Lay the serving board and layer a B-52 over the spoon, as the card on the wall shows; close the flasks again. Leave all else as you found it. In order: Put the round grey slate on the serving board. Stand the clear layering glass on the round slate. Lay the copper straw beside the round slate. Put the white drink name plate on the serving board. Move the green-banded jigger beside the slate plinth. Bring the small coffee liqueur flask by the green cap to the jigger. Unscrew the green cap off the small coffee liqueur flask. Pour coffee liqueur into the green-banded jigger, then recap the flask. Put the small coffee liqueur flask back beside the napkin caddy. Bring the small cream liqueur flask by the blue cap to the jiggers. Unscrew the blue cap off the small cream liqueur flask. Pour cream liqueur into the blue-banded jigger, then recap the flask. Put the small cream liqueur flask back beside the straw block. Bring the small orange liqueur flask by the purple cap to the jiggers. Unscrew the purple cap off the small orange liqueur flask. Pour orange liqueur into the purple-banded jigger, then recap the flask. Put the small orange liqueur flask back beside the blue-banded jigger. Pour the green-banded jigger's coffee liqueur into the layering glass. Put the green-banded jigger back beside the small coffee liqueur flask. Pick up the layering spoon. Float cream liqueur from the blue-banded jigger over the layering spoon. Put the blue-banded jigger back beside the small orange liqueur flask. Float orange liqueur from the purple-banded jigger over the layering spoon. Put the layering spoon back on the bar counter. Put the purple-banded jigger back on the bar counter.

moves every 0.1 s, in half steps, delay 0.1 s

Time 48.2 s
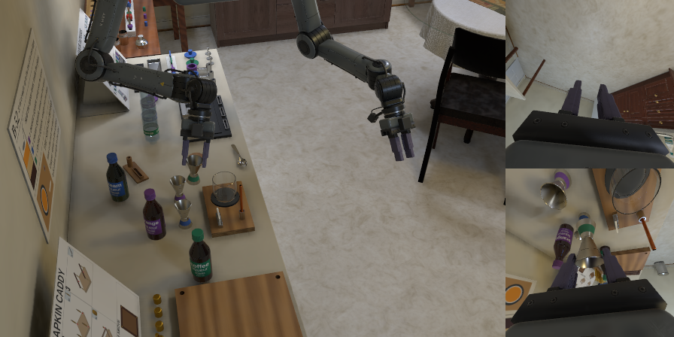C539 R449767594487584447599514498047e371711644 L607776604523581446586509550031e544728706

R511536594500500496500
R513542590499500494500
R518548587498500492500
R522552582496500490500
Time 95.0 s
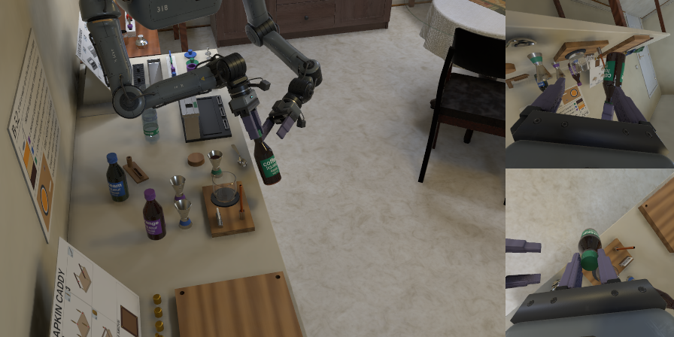C539 R496756606530588463463476410031e403730621 L505778638450532419563450441087e500739754

R495486400504524500500
R489488401507524500500 L500498500
R484490402507522500500
R480494402507520500500
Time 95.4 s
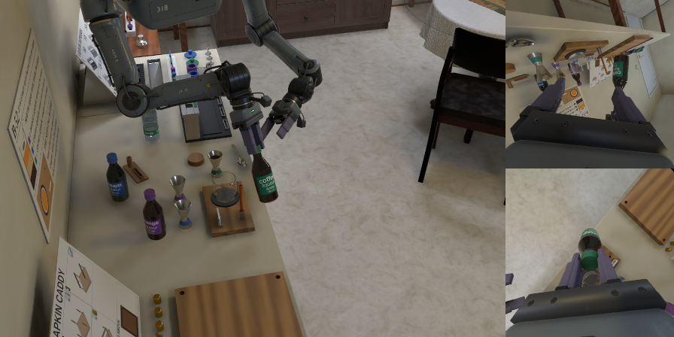C539 R494754583523590464448480417031e408729622 L505778638450532419563450441087e500739754

R475498405510520501500
R467502408511522503500
R462504408511520503500
R457508411514518503500
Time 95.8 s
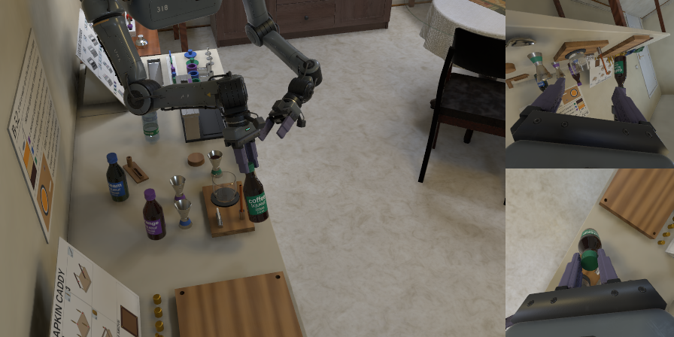C539 R487755562516594469435486425031e415726621 L505778638450532419563450441087e500739754

R452514414514518503500
R447516418514518503500
R443520422517518504500
R441524426518516506500e513464464
